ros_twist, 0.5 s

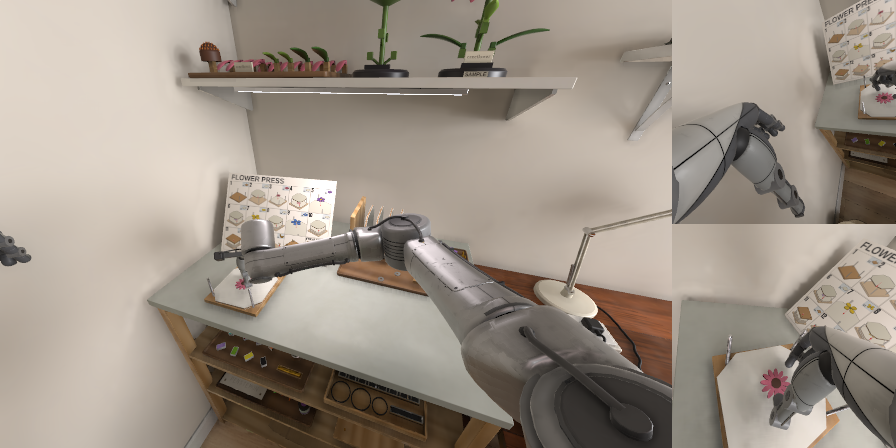R 751 -35 43, 0 18 -98, 100 0 0, 29, tips 15 20 123, 16 82 125, 7 47 80, -11 44 71. L 602 300 305, 0 0 -100, -100 0 0, 104, tips 9 10 133, 25 -112 135, 6 -113 135, -11 -113 131. Base. Head -27 30. Camera 137 -39 558, 77 -39 -51, -45 -89 0

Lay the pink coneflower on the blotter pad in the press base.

right_twist: {linear: {x: 0.013, y: 0.008, z: 0.014}, angular: {x: 0.06, y: 0.00, z: 0.00}}
right_gripper: {position: 0.039}
right_thumb: {thumb_x: -0.001, thumb_y: -0.005, thumb_z: 0.004}
right_index: {index_x: 0.001, index_y: 0.005, index_z: 0.006}
right_middle: {middle_x: 0.000, middle_y: 0.000, middle_z: 0.000}
right_ring: {ring_x: 0.000, ring_y: 0.000, ring_z: 0.000}
left_twist: {linear: {x: 0.000, y: 0.000, z: 0.000}, angular: {x: 0.00, y: 0.00, z: 0.00}}
left_gripper: {position: 0.104}
left_thumb: {thumb_x: 0.000, thumb_y: 0.000, thumb_z: 0.000}
left_index: {index_x: 0.000, index_y: 0.000, index_z: 0.000}
left_middle: {middle_x: 0.000, middle_y: 0.000, middle_z: 0.000}
left_ring: {ring_x: 0.000, ring_y: 0.000, ring_z: 0.000}
cmd_vel: {linear: {x: 0.000, y: 0.000}, angular: {z: 0.000}}
head: {pan: 0.00, tilt: 0.00}
